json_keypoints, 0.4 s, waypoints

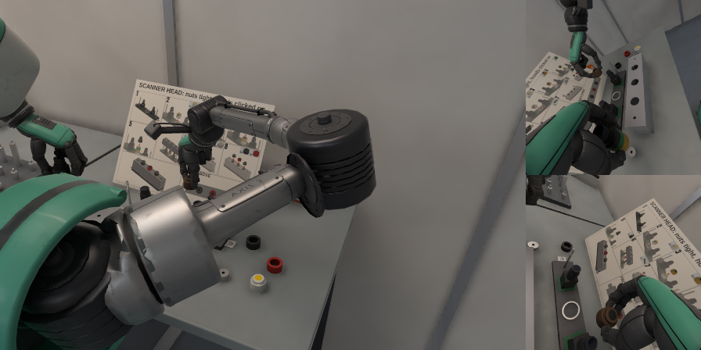R 528 -50 137, 1 -1 -100, 70 71 0, 23, tips 15 27 124, 24 67 125, 7 64 125, -10 41 57, -22 42 51. L 396 193 152, 0 -1 -100, -49 87 -1, 24, tips 15 -28 124, 24 -69 125, 6 -66 125, -10 -43 56, -22 -41 51. Base. Camera -136 -461 598, 82 29 -50, 37 -93 5
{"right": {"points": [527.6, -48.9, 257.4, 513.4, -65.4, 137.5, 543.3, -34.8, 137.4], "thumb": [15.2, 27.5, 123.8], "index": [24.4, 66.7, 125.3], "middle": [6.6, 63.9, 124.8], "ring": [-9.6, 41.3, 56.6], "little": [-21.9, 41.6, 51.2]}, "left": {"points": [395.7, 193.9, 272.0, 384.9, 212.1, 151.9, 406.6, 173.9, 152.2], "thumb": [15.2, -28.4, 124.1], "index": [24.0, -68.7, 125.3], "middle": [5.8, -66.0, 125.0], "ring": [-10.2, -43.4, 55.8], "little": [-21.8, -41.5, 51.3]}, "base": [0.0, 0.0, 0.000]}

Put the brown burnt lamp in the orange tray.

{"right": {"points": [566.1, -141.8, 248.3, 556.5, -153.1, 128.4, 576.1, -133.1, 128.2], "thumb": [18.2, 56.2, 112.9], "index": [21.9, 51.6, 120.3], "middle": [5.6, 51.4, 119.6], "ring": [-10.6, 42.0, 55.8], "little": [-21.7, 42.0, 50.9]}, "left": {"points": [395.9, 193.3, 272.3, 388.8, 205.1, 152.3, 403.0, 179.9, 152.4], "thumb": [17.9, -57.6, 113.0], "index": [21.6, -51.8, 120.2], "middle": [5.4, -51.9, 118.9], "ring": [-10.5, -42.9, 55.8], "little": [-21.3, -41.0, 51.7]}, "base": [0.1, -0.1, 0.000]}
